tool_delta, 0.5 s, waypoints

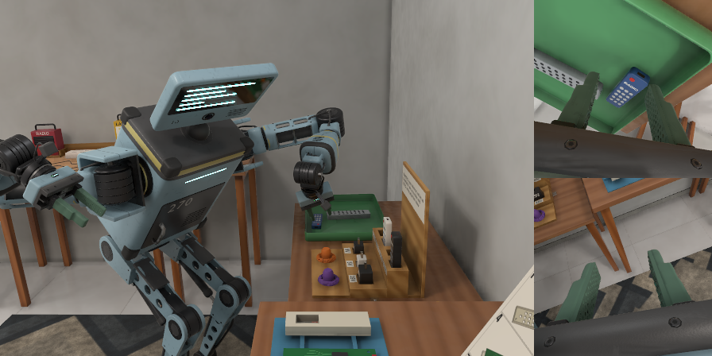R -384 323 871, 77 60 -22, -27 -1 -96, 50. L 151 564 1416, 23 84 49, -96 29 -4, 48. Base. Camera 643, -2 29 96, 100 5 0

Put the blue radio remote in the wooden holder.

L473513522486486538500 B500500500
